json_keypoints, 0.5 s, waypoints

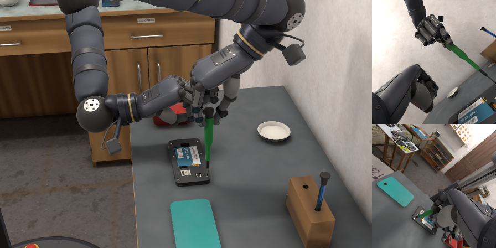R 501 -150 1020, -7 5 -100, -95 -31 5, 1, tips 14 38 124, 15 62 125, 7 45 62, -10 43 56, -21 40 52. L 490 -36 961, 83 26 -49, -51 2 -86, 0, tips 21 -44 81, 17 -48 124, 6 -44 74, -10 -40 66, -23 -38 60. Base. Camera 509 -868 1489, -6 83 -56, 100 7 -1
{"right": {"points": [509.4, -155.5, 1139.3, 510.9, -146.4, 1019.2, 491.4, -152.9, 1020.2], "thumb": [13.7, 37.8, 123.9], "index": [15.3, 62.2, 124.9], "middle": [6.7, 44.7, 62.3], "ring": [-9.9, 42.6, 56.3], "little": [-21.0, 40.2, 52.4]}, "left": {"points": [389.8, -66.4, 1020.3, 484.6, -35.4, 952.8, 494.8, -35.8, 969.9], "thumb": [21.1, -44.0, 80.6], "index": [17.2, -47.9, 124.4], "middle": [6.1, -43.7, 74.1], "ring": [-10.2, -40.4, 66.4], "little": [-22.6, -38.3, 60.1]}, "base": [0.0, 0.0, 0.000]}

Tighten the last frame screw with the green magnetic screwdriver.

{"right": {"points": [509.8, -155.9, 1141.2, 511.0, -146.9, 1021.2, 492.0, -153.1, 1022.2], "thumb": [16.6, 55.6, 117.2], "index": [18.3, 42.6, 117.8], "middle": [6.6, 44.3, 63.1], "ring": [-10.5, 42.1, 56.7], "little": [-20.4, 40.2, 52.7]}, "left": {"points": [390.2, -66.8, 1020.2, 484.9, -35.8, 952.6, 495.2, -36.2, 969.8], "thumb": [21.1, -43.9, 80.6], "index": [16.8, -47.8, 125.0], "middle": [5.9, -43.9, 74.8], "ring": [-9.9, -40.3, 66.1], "little": [-22.6, -38.4, 60.0]}, "base": [0.2, -0.1, 0.000]}
